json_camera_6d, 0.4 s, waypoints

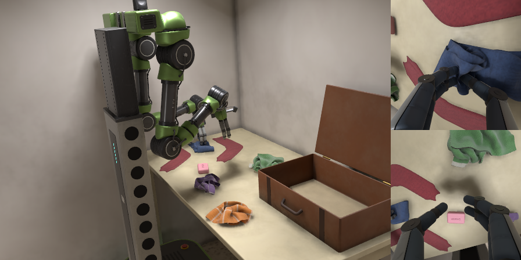R 147 19 1904, 24 89 38, 14 35 -92, 30, tips 0 -24 145, 12 23 146, -12 23 146. L 42 73 2247, 21 97 -10, -23 15 96, 2, tips 0 17 143, 12 -3 147, -12 -2 146. Base. Camera 815, -9 -95 -31
{"right": {"position": [0.147, 0.019, 1.904], "rotation": [0.959, -0.279, 0.039, 0.141, 0.353, -0.925], "gripper": 0.030, "thumb": [0.000, -0.024, 0.145], "index": [0.012, 0.023, 0.146], "middle": [-0.012, 0.023, 0.146]}, "left": {"position": [0.042, 0.073, 2.247], "rotation": [-0.950, 0.176, -0.259, -0.233, 0.153, 0.960], "gripper": 0.002, "thumb": [0.000, 0.017, 0.143], "index": [0.012, -0.003, 0.147], "middle": [-0.012, -0.002, 0.146]}, "base": [0.000, 0.000, 0.000]}

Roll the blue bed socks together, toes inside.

{"right": {"position": [0.147, 0.019, 1.904], "rotation": [0.959, -0.280, 0.039, 0.141, 0.353, -0.925], "gripper": 0.030, "thumb": [0.000, -0.025, 0.146], "index": [0.012, 0.023, 0.146], "middle": [-0.012, 0.023, 0.146]}, "left": {"position": [0.042, 0.072, 2.251], "rotation": [-0.949, 0.181, -0.257, -0.245, 0.088, 0.966], "gripper": 0.007, "thumb": [0.000, 0.018, 0.144], "index": [0.012, -0.012, 0.147], "middle": [-0.012, -0.012, 0.146]}, "base": [0.000, 0.000, 0.000]}
